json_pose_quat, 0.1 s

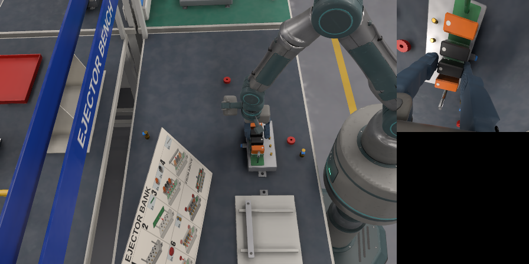R 462 -42 64, -1 0 -100, 99 15 -1, 51. Base. Camera 442 728 1227, 15 -54 -83, -98 -18 -6
{"arm": {"position": [0.462, -0.042, 0.064], "rotation": [0.002, -0.651, -0.759, 0.003], "gripper": 0.051}, "base": [0.000, 0.000, 0.000]}

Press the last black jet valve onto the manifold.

{"arm": {"position": [0.462, -0.042, 0.065], "gripper": 0.053}}
